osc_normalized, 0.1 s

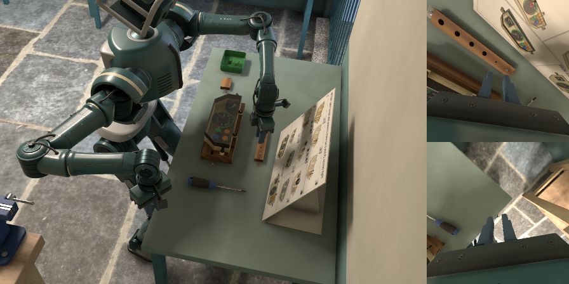R 268 -453 151, 0 0 -100, -46 -89 0, 19. L 464 5 85, -1 -1 -100, 54 -84 0, 22. Base. Camera 668 -1095 1256, -22 64 -74, 93 35 3

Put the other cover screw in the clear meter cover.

[0.000, 0.000, 0.000, 0.000, 0.000, 0.000, 0.66, 0.022, -0.033, -0.042, 0.007, 0.001, -0.070, 0.60, 0.000, 0.000, 0.000]
